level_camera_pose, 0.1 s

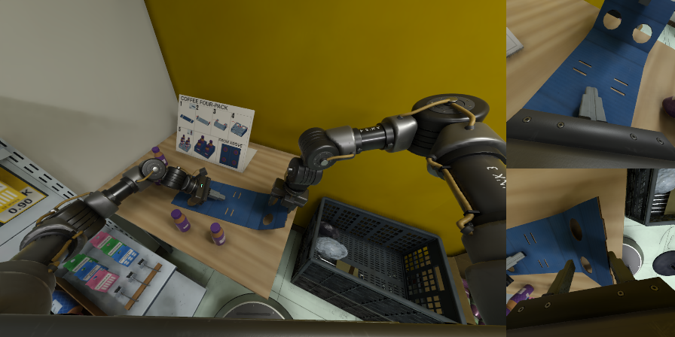R 98 544 323, -20 98 6, 93 21 -30, 61. L -135 613 405, 77 64 1, 1 1 -100, 0. Base. Head 1 47. Camera 631, 0 73 69, 100 0 0
R524636331480598506593521470061 L466653351577564501501501400000 B500500500 E500500

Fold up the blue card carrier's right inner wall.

R523635332480598506593521470060 L466655351576565501501500400000
